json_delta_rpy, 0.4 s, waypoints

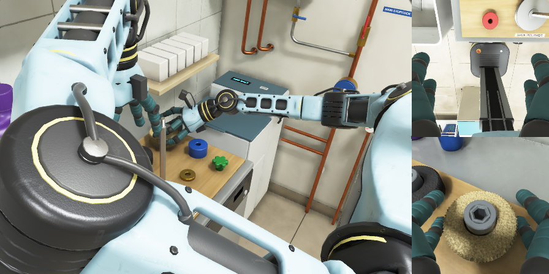R 681 -293 55, 75 43 -50, 50 -87 0, 82, tips 19 -49 131, 19 49 131, -19 51 131, -19 -51 131. L 465 105 334, 0 0 -100, 0 -100 0, 112, tips 19 66 131, 19 -66 131, -19 -66 131, -19 66 131. Base. Camera 130 452 678, 39 -72 -57, -85 -51 7

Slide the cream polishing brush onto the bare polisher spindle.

{"right": {"position": {"x": -7.9, "y": 11.0, "z": 94.2}, "rotation": {"roll": 0.0, "pitch": 0.1, "yaw": 2.5}, "thumb": {"thumb_x": 0.0, "thumb_y": -0.2, "thumb_z": 0.0}, "index": {"index_x": 0.0, "index_y": 0.9, "index_z": -0.1}, "middle": {"middle_x": 0.0, "middle_y": -5.0, "middle_z": 0.0}, "ring": {"ring_x": 0.0, "ring_y": 6.3, "ring_z": 0.8}}, "left": {"position": {"x": -0.4, "y": 0.1, "z": 0.2}, "rotation": {"roll": -0.1, "pitch": 0.0, "yaw": 0.0}}}
